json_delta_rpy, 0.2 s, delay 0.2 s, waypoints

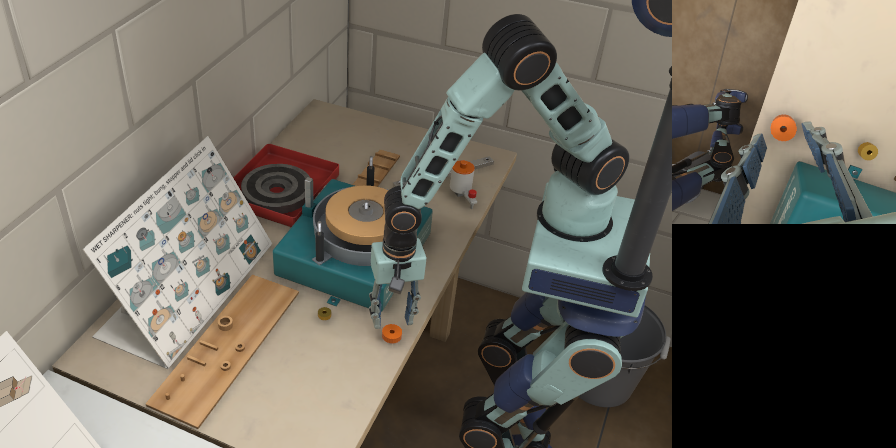R 337 232 847, 1 0 -100, 88 48 1, 55. Base. Camera 90 1328 2032, 25 -72 -64, -95 -33 1

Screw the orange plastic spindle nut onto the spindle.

{"arm": {"position": {"x": 0.0, "y": 0.0, "z": -10.0}, "rotation": {"roll": 0.3, "pitch": -0.1, "yaw": -0.7}}, "base": {"forward": -0.6, "left": 0.1, "turn_left": 0.0}}
